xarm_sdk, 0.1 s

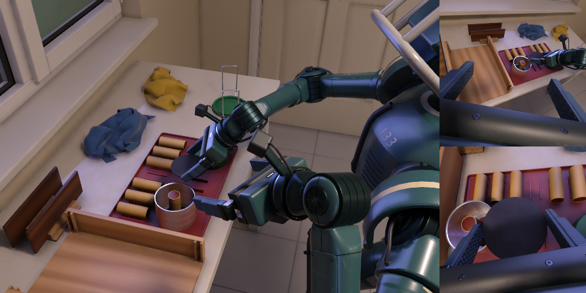R 550 -53 917, 66 17 -73, 24 -97 0, 92. L 347 259 1188, 75 -44 -50, -49 -87 4, 110. Base. Camera 202 749 1669, 25 -74 -62, -95 -32 0
right.set_servo_cartesian([549.7, -52.6, 917.0, -179.8, -43.0, 13.8])
right.set_gripper_position(710)
left.set_servo_cartesian([347.2, 259.2, 1187.5, 175.6, -60.1, -25.2])
left.set_gripper_position(850)
base.move(0.0, 0.0, 0.0)

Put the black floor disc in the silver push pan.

right.set_servo_cartesian([549.8, -46.7, 916.0, -179.7, -43.1, 13.7])
right.set_gripper_position(633)
base.move(0.0, -0.2, 0.0)
